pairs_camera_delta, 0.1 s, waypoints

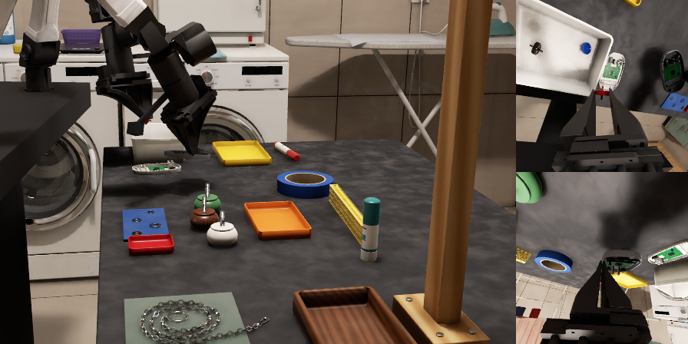R -130 -44 1451, 38 73 57, -73 -14 67, 1. L -243 -126 1626, 15 99 6, 59 -4 -80, 23. Camera 443, 2 -96 -27

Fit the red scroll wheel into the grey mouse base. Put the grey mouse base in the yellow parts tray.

R: position x=-18 y=-15 z=+12 rotation rx=+0.7 ry=-15.0 rz=-2.4 grip=-1 | L: position x=+0 y=-6 z=-32 rotation rx=+3.5 ry=+6.1 rz=-7.7 grip=-9
